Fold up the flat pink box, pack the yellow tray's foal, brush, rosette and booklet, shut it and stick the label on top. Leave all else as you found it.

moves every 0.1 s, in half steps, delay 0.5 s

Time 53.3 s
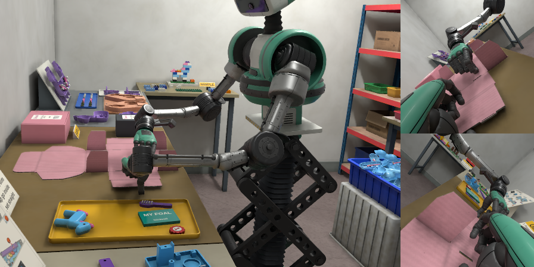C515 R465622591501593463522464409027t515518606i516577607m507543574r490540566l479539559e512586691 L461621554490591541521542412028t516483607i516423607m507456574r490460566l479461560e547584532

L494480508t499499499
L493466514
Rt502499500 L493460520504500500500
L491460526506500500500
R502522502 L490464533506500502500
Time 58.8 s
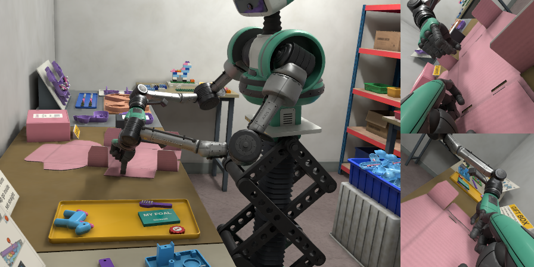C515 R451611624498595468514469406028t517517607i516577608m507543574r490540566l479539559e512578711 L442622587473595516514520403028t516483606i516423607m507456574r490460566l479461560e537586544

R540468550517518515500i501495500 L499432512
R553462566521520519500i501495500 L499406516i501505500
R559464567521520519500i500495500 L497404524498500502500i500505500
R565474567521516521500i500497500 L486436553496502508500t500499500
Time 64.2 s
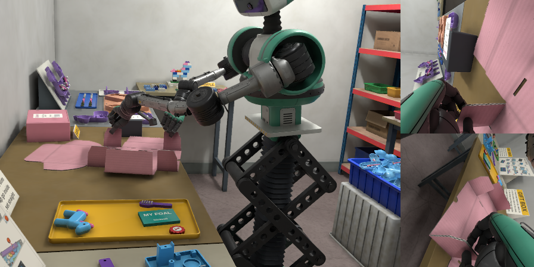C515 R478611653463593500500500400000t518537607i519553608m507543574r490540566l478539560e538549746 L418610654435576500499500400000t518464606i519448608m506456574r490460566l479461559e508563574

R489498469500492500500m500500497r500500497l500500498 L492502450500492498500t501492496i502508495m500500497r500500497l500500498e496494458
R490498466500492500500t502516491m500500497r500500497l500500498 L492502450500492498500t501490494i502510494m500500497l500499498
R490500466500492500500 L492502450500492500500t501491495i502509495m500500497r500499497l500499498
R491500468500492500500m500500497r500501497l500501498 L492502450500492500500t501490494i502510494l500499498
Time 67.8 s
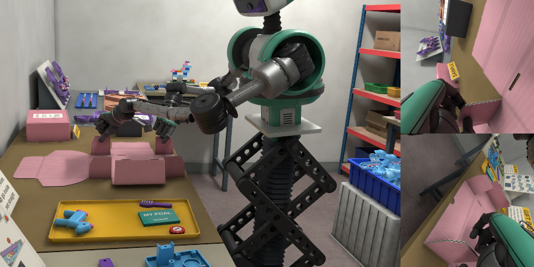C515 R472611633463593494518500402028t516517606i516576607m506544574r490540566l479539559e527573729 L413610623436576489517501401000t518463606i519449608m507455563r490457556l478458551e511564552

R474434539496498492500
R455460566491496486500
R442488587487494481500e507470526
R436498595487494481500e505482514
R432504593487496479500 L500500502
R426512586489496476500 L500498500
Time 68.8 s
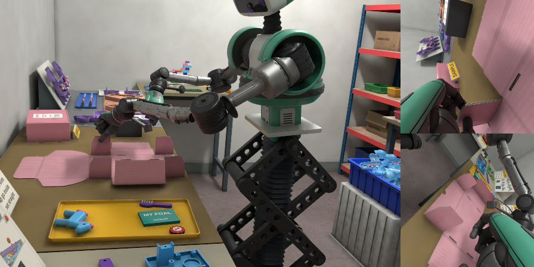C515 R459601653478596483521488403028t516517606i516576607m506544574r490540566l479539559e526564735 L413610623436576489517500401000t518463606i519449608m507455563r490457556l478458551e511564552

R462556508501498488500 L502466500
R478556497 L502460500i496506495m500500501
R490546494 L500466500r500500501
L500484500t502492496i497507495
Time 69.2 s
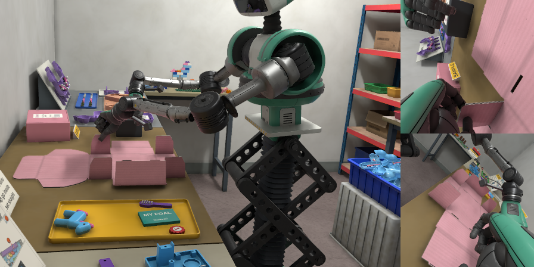C515 R442607667498597475521476405028t516517606i516576607m506544574r490540566l479539559e516567727 L413608623436576489517500401000t518463606i519449608m507455562r490457555l478458551e511563551

R500506500
Lt503490495i500510493l501500501
Ri500501501 Lt504487493i502511493
Lt504485492i503512492
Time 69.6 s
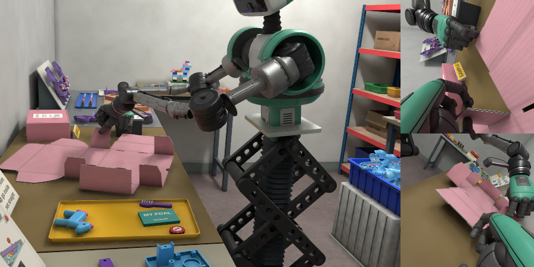C515 R435619668506596474521473406028t516517606i516576607m506544574r490540566l479539559e505568715 L413601623436576489517501401000t517463606i524450608m507455562r490456555l478458550e510561550

L500498500t504484491i503514490
L500496500t504483489i503515488
L500496498500498500500t505482489i504516488
Lt504482489
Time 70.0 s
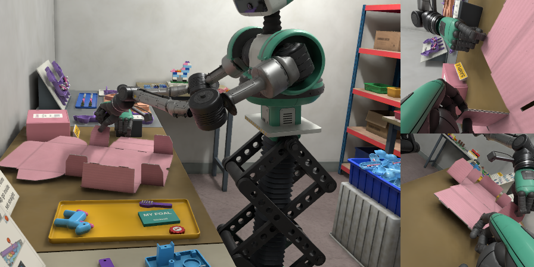C515 R435620668506596474521474406028t516517606i516576607m506544574r490540566l479539559e504569714 L413601623436576489517500401000t516463607i519449608m507455563r490457556l478458551e510561550

L502498500
hold
R500498500498500500500
R500486504488500497500
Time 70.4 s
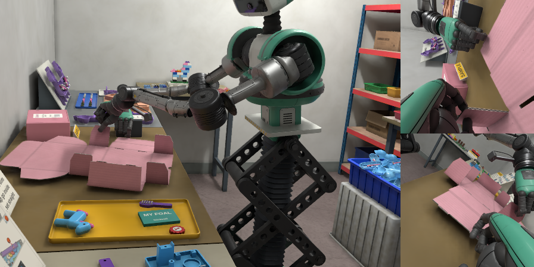C515 R435620668506597475521474406028t516517606i516576608m506544574r490540566l479539559e504569714 L413600623436576489517500401000t517463607i519449608m507455563r490456556l478458551e510561550

R502474506478500495500 L500498500
R506472502474500495500 L500494498
R510476496472498493500 L502490494
R514480489472500493500i499501500 L502486490
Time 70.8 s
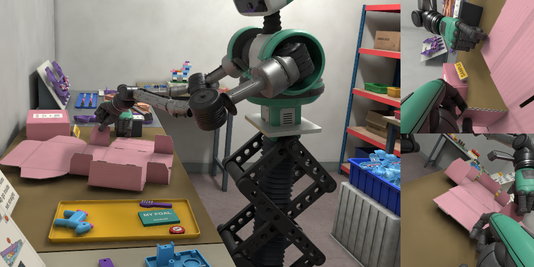C515 R435620668506597474521474406028t516517606i516576608m506544574r490540566l479539559e504569714 L413600623436576489517500401000t517463607i519449608m507455563r490456556l478458551e510561550

R513482487474500495500 L502486490
R510490492484500497500 L502490494
hold
hold
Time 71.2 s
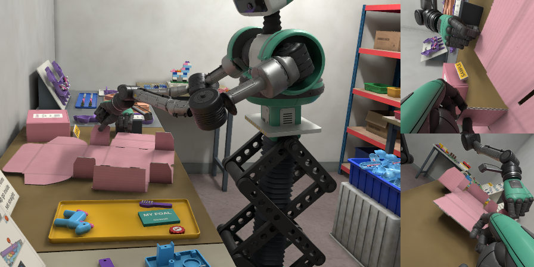C515 R436615668509591460520459411028t516517606i516576608m506544574r490540566l479539559e504569713 L413600622437577489517500401000t517463607i519449609m507455563r490456556l478458551e510560549

Ri500500499 L500498500
hold
R500498504 L502498496
R500496508 L502498490
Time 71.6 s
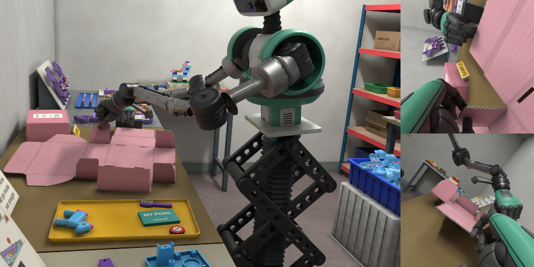C515 R438612666512584446518445418028t516517606i516577608m506544574r490540566l479539559e505571712 L414598621437576489517500401000t517463607i519449609m507455563r490456556l478458551e510560548

R499494512i500500501 L503500488
R497494512 L503500488
R497494512 L503500488
R498494510 L503498488
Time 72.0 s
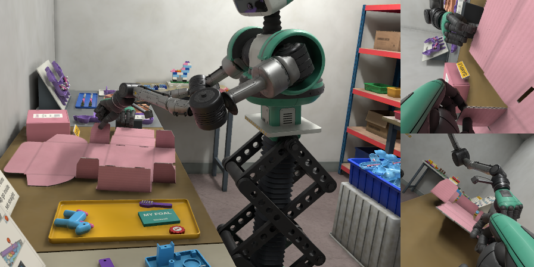C515 R438612666512584446518445418028t516517606i516576607m506544574r490540566l479539559e505571712 L414597621437577489517500401000t517463607i519449608m507455563r490456556l478458551e510560548

R500492504
R502492494
R509496474
R516500459 L500500500
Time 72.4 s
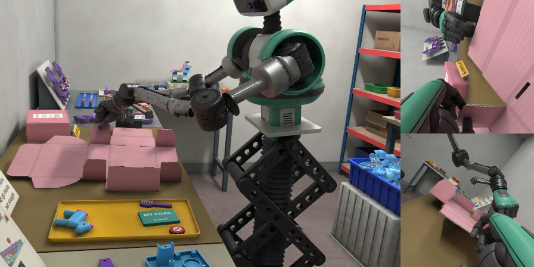C515 R437611668512584446518445418028t516517606i516577608m506544574r490540566l479539559e504570712 L414597618436576489518500402000t517462607i519449609m507455563r490456556l478458551e511560546

R516510457
R512518465
R507528480
R504532492
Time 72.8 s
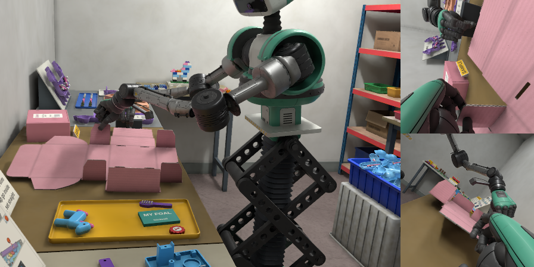C515 R437610668512584447518445418028t516517606i516576608m506544574r490540566l479539559e504570713 L415597617437576489518500402000t517462607i519449609m507455563r490456556l478458551e511560544

R502522498
R502508500
hold
hold
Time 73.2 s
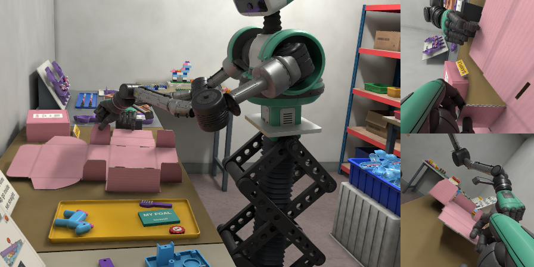C515 R440613660512584447519445418028t516517606i516576608m506544574r490540566l479539559e507573712 L415597617437577489518500402000t517462607i519449609m507455563r490456556l478458551e511560544

R501498488e498498504 L500498506
R501498478 L498498510
R503498472 L499498512
R503496470 L497498512
R505498470m500500501 L497500512
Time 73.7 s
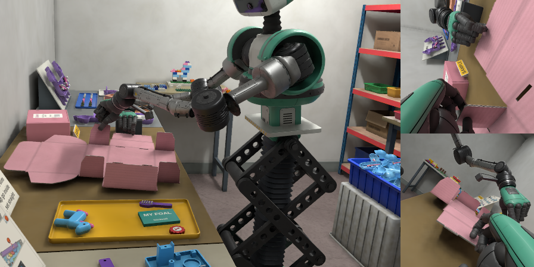C515 R441616660512584446518445418028t516517606i516576608m506544574r490540566l479539559e507574711 L414597617436576489517500402000t517462607i519449609m507455563r490456556l478458551e511560544

R503498472 L499502512
R503500478502500500500 L500514510
R501502486 L500528506
R502504492502500500500 L500536502
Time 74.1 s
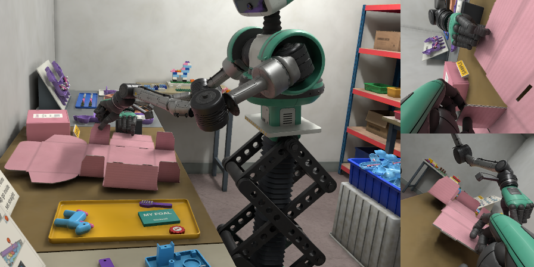C515 R441616657512584447518445418028t516517606i516576608m506544574r490540566l479539559e507574711 L414597618436576489517500402000t517462607i519449609m507455563r490456556l478458551e511560546

R502504496502500502500 L500540502
R500504498504500502500 L500540500
R500504500 L502538500t505485491i504514489r500500499
R500502500 L502524500t504489494i502510493m500500499l500500499
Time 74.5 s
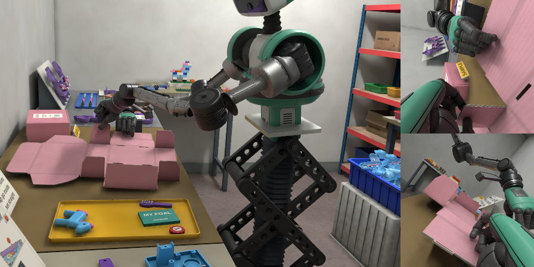C515 R441616650512584447518446418028t516517606i516576608m506544575r490540566l479539559e507575709 L414599621437577489517500402000t517462607i519449609m507455563r490456556l478458551e510560548

Rt501500500 L502510500t504492496i502508495
hold
Lt504490494i502509493
Lt504488493i503511492m500500501l500500501
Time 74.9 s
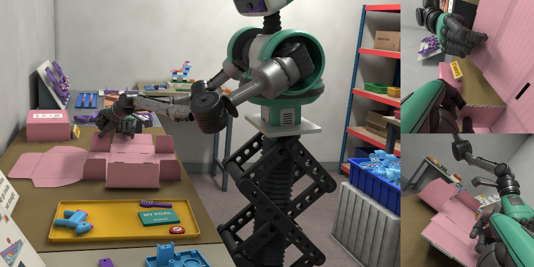C515 R442617649511585449519448417028t516517606i516576608m506544575r490540566l479539559e508576709 L413607622437577489517500402000t517462607i519449609m507455563r490456556l478458551e511563550

Lt504487493i503512491
Lt502493497i501506496
Rt499501500 Lt500500501i500500501m500500499l500500499
Lt500501500i500499500
Lt500502500i500498500
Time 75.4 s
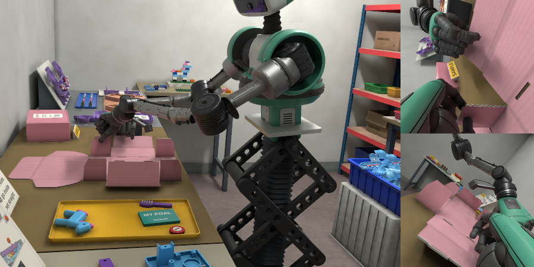C515 R442618649511585449519448417028t517517607i516576608m506544575r490540566l479539559e508576709 L414610622437576489517500402000t518463606i519449608m507455562r490457556l478458550e512564551

Lt501503500i500498500
Lt501503500i500497500
Lt500508501i499489500m500501505r500502504l500500503
Lt499512500i498485499m500501508l502503504
Rt500499500 Lt498515501i497483499m500501508r500502507l501502504
Lt498511501i498487499m500500505r500501504l501502506
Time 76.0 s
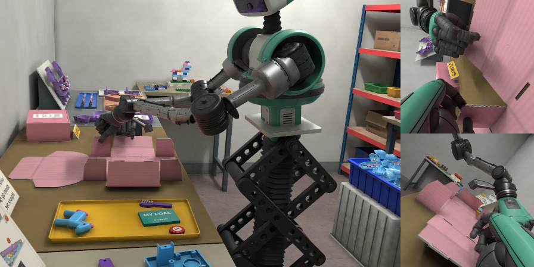C515 R442618649511585449519448417027t516518607i516576608m506544575r490540566l479539559e508576709 L414610622437577489517500402000t517464607i519448609m507455562r490457555l477458550e512564551

Lt498506500m499500505
Lt500501499m499500505r500500502
Lt500500499m499499506r500500502l501500502
Lt501500499r500500502
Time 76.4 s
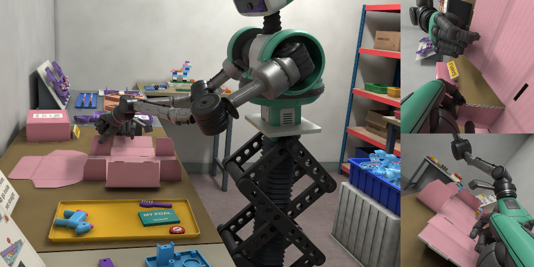C515 R442618649511585449519448417027t516518607i516576608m506544575r490540566l479539559e508576709 L414610621437576489518500402011t517473607i518437608m507456566r490458558l478459552e512564551

Rt501501499 Lr500500502l500500501
hold
Lm501500501
Lm501500500
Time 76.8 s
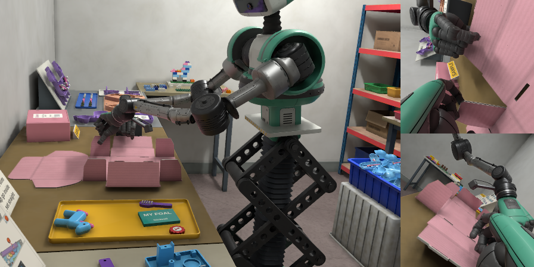C515 R442618649511585449519448417028t516517607i516576608m506544575r490540566l479539559e508576709 L414610621437576489518500402028t515483607i516424608m506457573r490459563l478461558e512564551

L500498500
hold
Rt500499500 L504480498500500498500m500501498
L512448491500502496500m500501497e495476474
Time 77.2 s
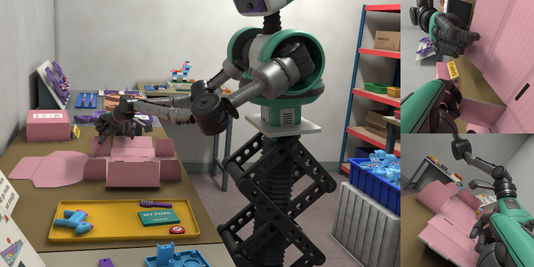C515 R442618649511585449519448417027t516518606i516576608m506544575r490540566l479539559e508576709 L414610621437576489518500402028t517483606i516424608m505456577r490459565l478461559e512564551

L529444475502502492500
L556476453501500486500
L575508438503500480500
L581520434503502478500
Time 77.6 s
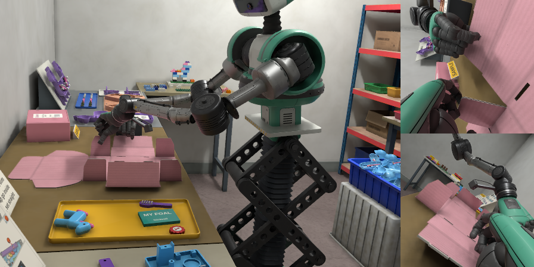C515 R442618649511585449519448417027t517518606i516576608m506544575r490540566l479539559e508576709 L414610621437576489518500402028t517483606i516424608m506456577r490459566l478461560e512564551

Rt499500500 L579522434505502478500
L579522436505502476500
L581524436503502476500
L579528436503500478500
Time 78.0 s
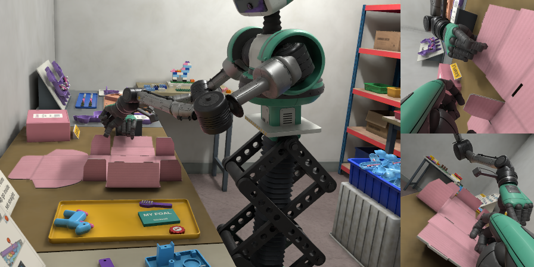C515 R442618649511585449519448417028t517517606i516576608m506544575r490540566l479539559e508576709 L422602615442581490517500401028t517483606i516424608m506456574r490459566l478461560e513561542

L566546447503500482500
L542570466501500486500
L521576483
L508556496
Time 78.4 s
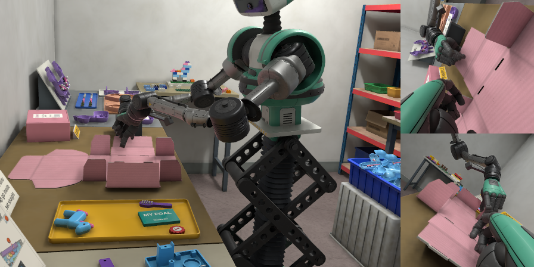C515 R442618649511585449519448417028t516517606i516576608m506544575r490540566l479539559e508576709 L439607601455589493516500401028t517483606i516424608m506457574r490459566l478461560e524562527

L502534500
L502528500
L504526498
Rt501500500 L504526498i500500501
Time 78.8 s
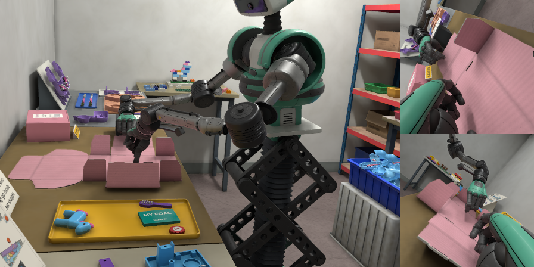C515 R442617649511585449519448417028t516517606i516576608m506544575r490540566l479539559e508576709 L450616592465593495516500401028t517483606i516424608m506457574r490459566l478461560e533563519

Li500500501
hold
hold
R506474500508508502500 L502526498500502498500i500500502
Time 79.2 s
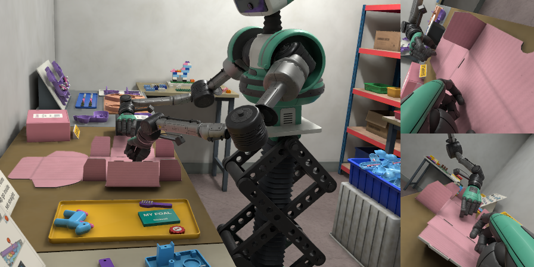C515 R442617649511585449519448417028t516517607i516576608m506544575r490540566l479539559e508576709 L451624592465594495516500401027t516482606i516423607m506457574r490459566l478461560e535566520

R516446497514514501500
R515432483514510501500t500501500 Lt501502501
R508436466510504502500
R504444450510500502500
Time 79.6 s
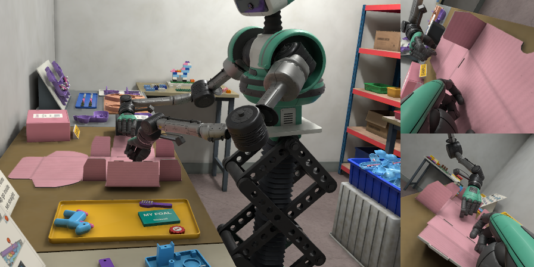C515 R442617649511585449519448417028t516517607i516576608m506544575r490540566l479539559e507576709 L451624592465594495516500401027t516482606i516423607m506457574r490459566l478461560e535566520

R505454442510500502500 Lt502502501i500500502
R507466434510500502500
R509478430512500501500e477494483
R507504434516500501500 Li500500502
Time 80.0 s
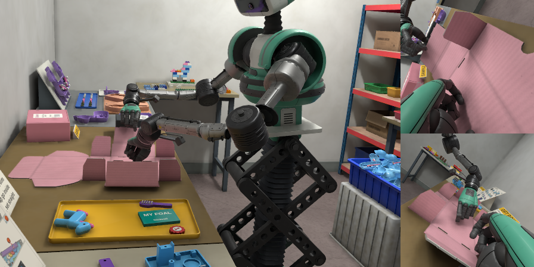C515 R445609648507589455514455412028t516517607i516576608m506544575r490540566l479539559e512575715 L451624592465594495516501401027t515482606i516423607m506457574r490459566l478461560e534566520

R505524444516500503500
R500522466510500502500
R499518484t500501499r500500502 Lt503502501i500500502
Rl501500501
